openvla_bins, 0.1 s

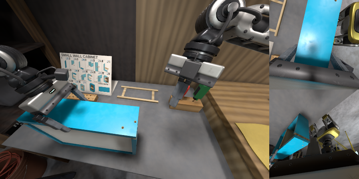R 115 36 262, -28 90 35, 80 41 -44, 0. L -208 84 319, 38 70 61, -13 69 -71, 105. Base. Head 0 44. Camera 542, 0 -72 -70

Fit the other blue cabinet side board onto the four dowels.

128 128 128 128 128 128 0 128 128 129 128 127 128 219 128 128 128 128 128
